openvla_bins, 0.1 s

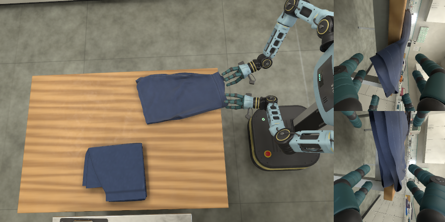R 324 -173 1737, -89 42 16, -28 -23 -93, 69, tips 18 -43 131, 19 42 131, -19 43 131, -19 -43 131. L 325 -53 1710, -96 -7 27, -24 -25 -94, 94, tips 19 55 131, 19 -55 131, -19 -56 131, -19 55 131. Base. Camera 2420, -5 -30 -95

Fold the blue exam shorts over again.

125 129 128 128 128 128 158 128 128 128 128 128 128 128 128 128 128 128 128 123 127 128 128 128 128 216 128 128 128 128 128 128 128 128 128 128 128 128 128 128 128
